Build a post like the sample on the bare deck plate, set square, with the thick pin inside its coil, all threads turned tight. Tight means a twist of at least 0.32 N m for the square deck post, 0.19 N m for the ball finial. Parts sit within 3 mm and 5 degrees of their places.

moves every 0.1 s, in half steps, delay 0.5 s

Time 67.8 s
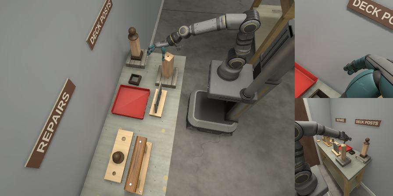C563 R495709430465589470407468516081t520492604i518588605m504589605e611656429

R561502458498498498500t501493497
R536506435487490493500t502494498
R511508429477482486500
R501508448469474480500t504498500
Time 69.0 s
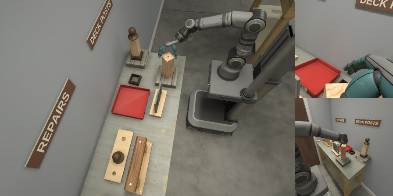C563 R514710427485582444401484503081t511488602i518588605m504589605e618655429

hold
hold
hold
hold
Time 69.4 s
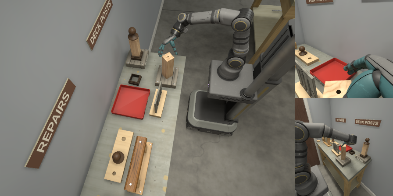C563 R515709431508570429401497485081t512489603i518588605m504589605e605657435

hold
hold
hold
R498500500
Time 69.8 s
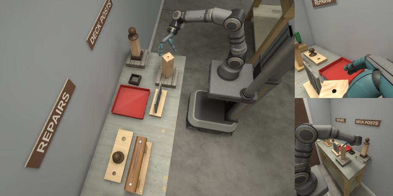C563 R514708433517564425402500478081t513489603i518588605m504589605e597660439

hold
hold
R500498500
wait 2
R498514494498480500500
R495528490498460500500
R491540487498446500500
R493540486500448500500
R497536486500464500500
R501528490500482500500
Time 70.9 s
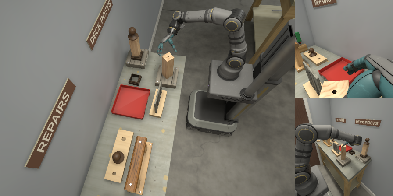C563 R514708433517564425402500478081t513489603i518588605m504589605e596661439

R504516496
R502508500
hold
hold
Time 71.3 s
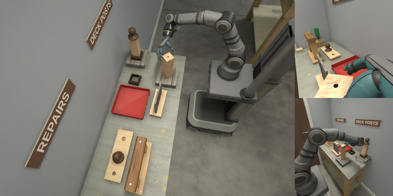C563 R514714431536564432412500453081t513489603i518588605m504589605e587666443

hold
Rt500507501i500497501m500497500
R500498500500502500500t500513501i500491501m500492500
Rt500516501i500488501m500488500
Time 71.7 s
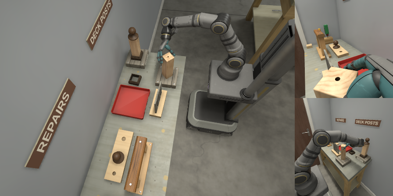C563 R514718430541564435416500446081t513489603i518588605m504589605e584669444

R500498500500500500500t500513500i500490499m500488500
Rt500513500i500491499m500488500
R500500502500502500500t500507500i500490500m500488500
R500500502500516500500t500503500i500497500m500495500
R502500504500530500500t501519498i500491500
R504500504500540500500t502535492i500482497m500494498
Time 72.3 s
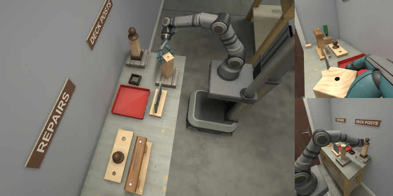C563 R514718430541564435415500447067t513501604i517579606m504582605e584668444

R506500504500544500500t504545485i499474495m500488497
R504500502500544500500t504543486
R504500502500544500500t504543485i499472494m500486497
R502500502500544500500
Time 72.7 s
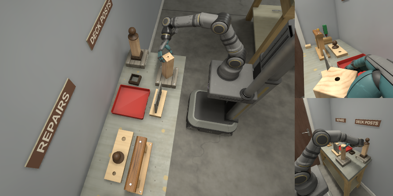C563 R514718430538564433413500451053t513506604i518571605m504571606e586667443

R502500502500544500500
R502500500500544500500
R502500500500546500500t505541486i500473494
R504500502500546500500t505540487i500474495m500487497
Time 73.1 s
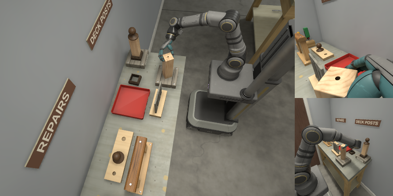C563 R514718430521564426404500472050t513509604i517571605m504572605e593662440

R504500500500546500500t506539488i499475495
R504500500502546500500
R504500500502544502500t506538489i499476496m499487498
R502500502500532502500t507538489
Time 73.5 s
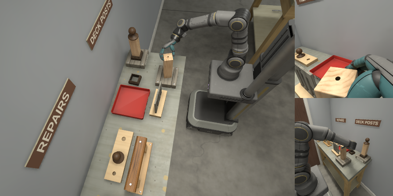C563 R515718430502564423400500498050t511509604i517571605m504572605e603658436

hold
Rt508539488i498474495m499485497
Rt509541486i498472494m499484496
hold
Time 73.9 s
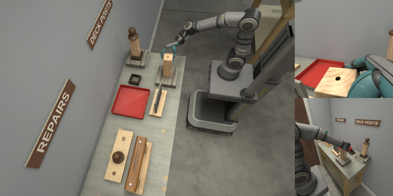C563 R515718430482564425403501524050t510510604i518571605m504573605e613656431

Rt508533492i498478497m499487498
Rt503511499i499493500m500496500
Rt500499500i500501500m500501500
Rt500499500i500501500m500501500
R500496502t500499500i500502500m500502500
R503480508t500499500i500502500m500503500
R505458516t500495500i500506500m500506500
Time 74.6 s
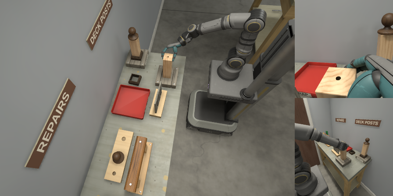C563 R515718430473564428406501535050t510510604i519572606m504574606e618655429

R503434520t502488500i499511500m500510500
R495420520t502488500i499511499m499511499
R479418513502502500500t502493500i499506499m499506499
R458428507i499500500m499501499
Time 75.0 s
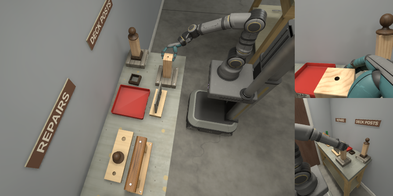C563 R515718430471564428407500537055t510506604i519573606m504575606e618655429

R432450499502502498500i500499500m500497500
R409474494502502498500m500497500
R387508492
R375536490502502500500
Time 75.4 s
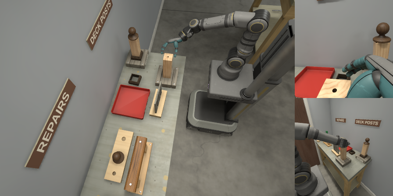C563 R515708433471564429407500537076t511496604i518585606m504585606e622655428

R371566493
R373588496502500502500
R382606502502498502500
R392618507504496502500
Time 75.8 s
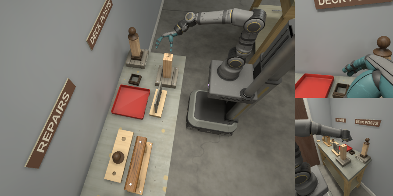C563 R503698433471565430408500539077t512494604i518583606m504584605e611656431

R407628514504494500500
R419634517502494500500
R435638524502494500500
R450636527502494502500
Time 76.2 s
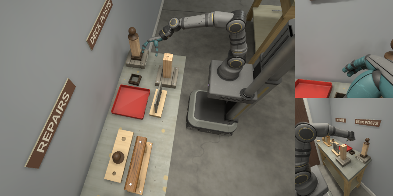C563 R481709432471566431408500538077t512494604i518583606m504584605e590663437

R466622528502494502500
R478604528502496502500
R489578521
R495556516502498500500
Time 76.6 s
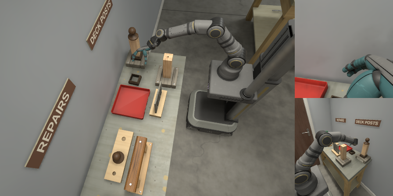C563 R466729433474568431406500535077t512494604i518583606m504584605e576674441

R499532508
Rt501501500
hold
hold
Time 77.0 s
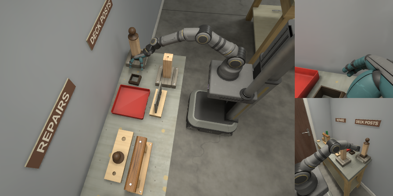C563 R458752438477568431405499531077t512494604i518583606m504584605e564693448

hold
hold
hold
hold
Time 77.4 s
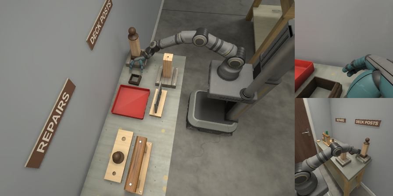C563 R458758440478569431405499530076t513495604i518583606m504584605e563696449

R502498502
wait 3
R495508488t500497500i500502499m500502500
R492518474500498500500t500494499i500506498m500506500
R487528461
R487532461
R490534469498498500500i500501500m500501500
R495538478
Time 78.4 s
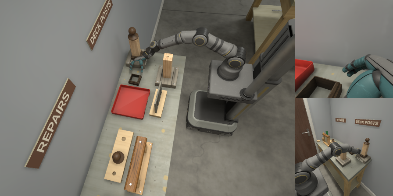C563 R458758440478569431405499530076t513495604i518584606m504584605e564695449

R497534486
R497526492500500500500
R500516496
hold
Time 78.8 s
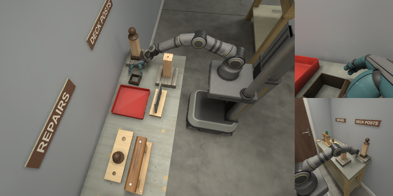C563 R456763434478569431404499529081t513490603i518589604m503590605e562698447

hold
hold
Rt500502501i500494501m500497500
Rt500508501i500489501m500492500
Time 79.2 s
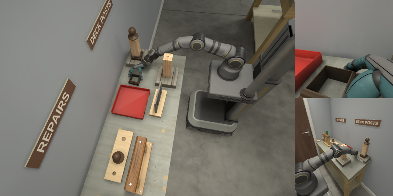C563 R456769431479568430404500529081t513490603i518589604m503590605e560703447

Rt500512501i500486501m500488500
Rt500502500i500500501m500488500
Rt500510504i500493502m500498501
R500496500t500527506i499480502m500493501
R500482502t501543503i499469500m500487500
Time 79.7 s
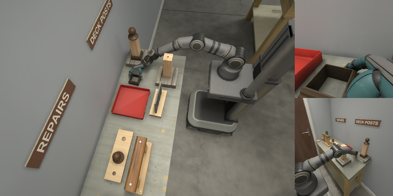C563 R456769431479568430404500529081t513491604i518584605m503586605e560703447

R502462504t502545499i499467499m500484499
R504436506i499467498m500483499
R509414507
R517388509500498500500
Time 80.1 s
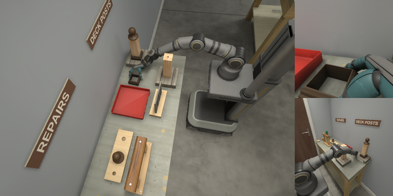C563 R456769431479568430404500529078t513493604i518583605m504584606e560703447

R529370512
R545360513
R559358512500498500500
R575362509500496500500
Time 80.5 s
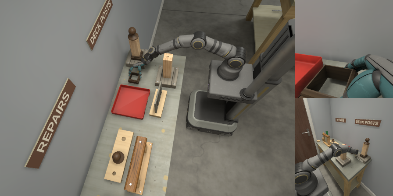C563 R456762431479569430404500529073t512498605i518582605m503583606e561700446

R589368506
R602378503500496500500
R614388500500496498500
R624402498500494498500
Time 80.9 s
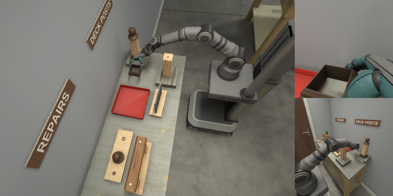C563 R463737433479569430404500528073t512498605i518582605m503583606e570681444

R630414497
R632434497500494500500
R626452498498494500500
R608480497498494498500
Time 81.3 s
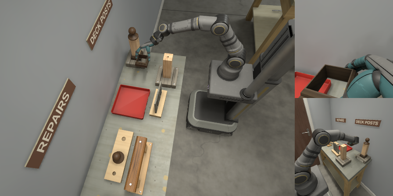C563 R477717434480569430404499527073t512498605i518582605m503583606e583669442

R584502496500494498500
R556524498
R532532500500496498500
R514526501
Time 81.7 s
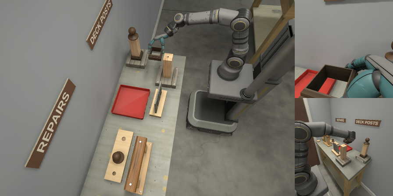C563 R503702434482569430403499524072t512498605i518582605m503583606e608656433

hold
R500504502500498500500t503539498i499467498
hold
hold
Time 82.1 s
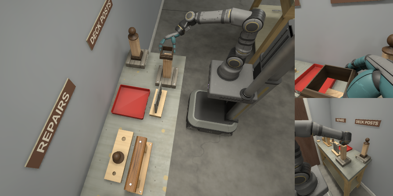C563 R514703433484569429402499522072t512498605i518582605m503583606e616655430

R498502500500504500500
R500504500500506500500
R500506500500506500500
R500508500
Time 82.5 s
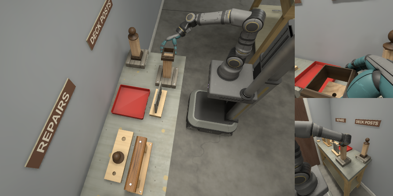C563 R515706433485569429402500521072t512497605i518582605m503583606e616655430

R498512500
R498516500
R500524502
R500532502
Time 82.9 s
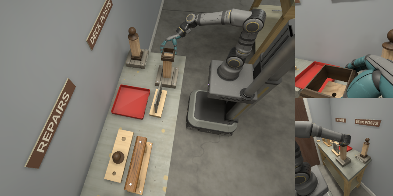C563 R515706433483569429403500523072t513497605i518582605m503583606e617655429

R500548502
R498562502
R498578502
R498588502
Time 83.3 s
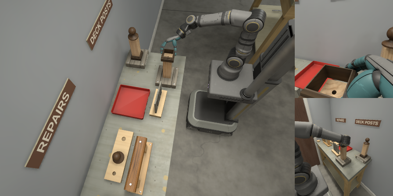C563 R515709433483569429403500524072t513497605i518582605m503583606e617655429

R500594500
R500596500
R500596500
R500594502
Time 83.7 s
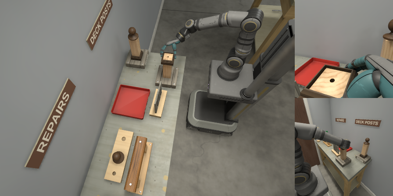C563 R515717433483569429403500524072t513497605i518582605m503583606e614655431

R500588502
R500582502
R500570500
R500558500
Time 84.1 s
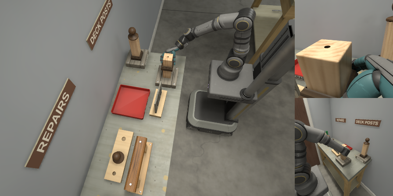C563 R515736433483568429403500524072t513497605i518582605m503583606e605658436

R500540500
R500526500
R500516500t502539498
hold
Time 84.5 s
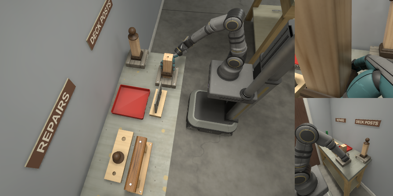C563 R515750433483568429403500524072t513497605i518582605m503583606e597660440

R500504502
hold
hold
hold
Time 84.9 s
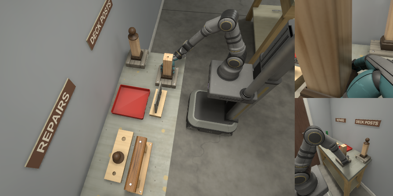C563 R515757433483569429403500524072t513497605i518582605m503583606e592664443

R500500500t501529501i499476500m500488500
Rt500510501i500492501m500496500
Rt500499500i500501500m500501500
R500496502
R503482512t500499500i500502500m500502500
R504464524i500502500m500502500
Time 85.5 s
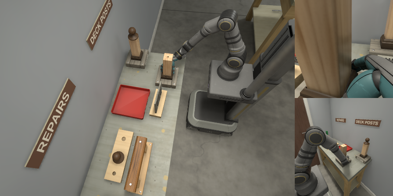C563 R515758433483569429403500524072t513497605i518581605m503582606e591664443

R505444538t500498499i500505499m500505500
R501430546t500497499
R489420553500498500500t500497499
R474414556498496500500t500497500
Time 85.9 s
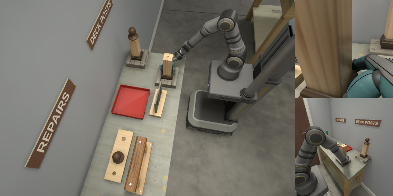C563 R515758433483569429403500524078t513493604i518583605m503584606e591664443

R454406559498492500500
R440402556498490500500
R430412539500488500500
R427432519498488500500
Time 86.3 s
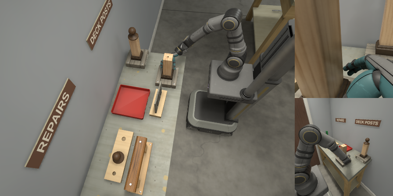C563 R516748439482569429403500524081t512492604i518588604m503589606e597661441

R427458493498488500500
R430480477498488502500
R442498468498488502500
R456508471498492502500
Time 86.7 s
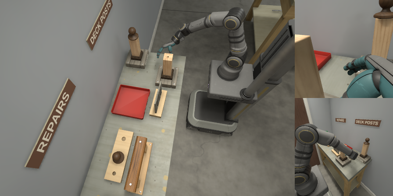C563 R508731449486568428402500519081t512489603i518589604m503589606e596662443

R477508482
R489504493500498500500
hold
R500500500
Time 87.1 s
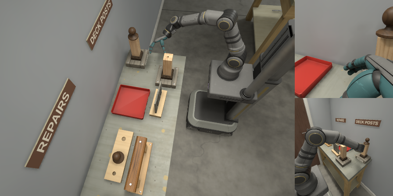C563 R496724448492568427401500511081t512490603i518589604m503589606e588666445

hold
hold
B501504500
B502512500
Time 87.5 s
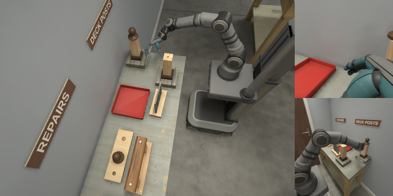C563 R491725445494567426400500508081t512490603i518589604m503589606e585668446

B503521500
B504530500
B505538500
B506546500
B507552500
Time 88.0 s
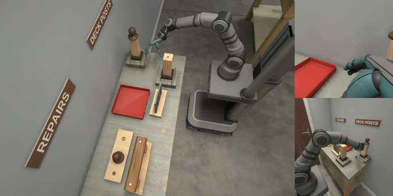C563 R491725444494567426400500508081t512490603i518589604m503589606e585668445

B508558500
B509564499
B510568499
B510571500
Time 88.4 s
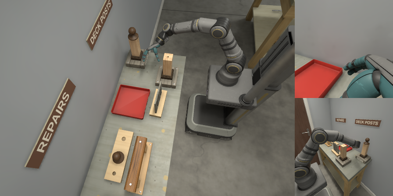C563 R487725432494567426400500508081t512490603i518589604m503589606e581668435

B510573500
B510574500
B510574500
B510572500
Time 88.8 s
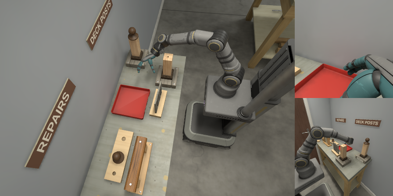C563 R478725409494567426400500508081t512490603i518589604m503589606e573668413

B510570499
B510566500
B509562500
B508556500
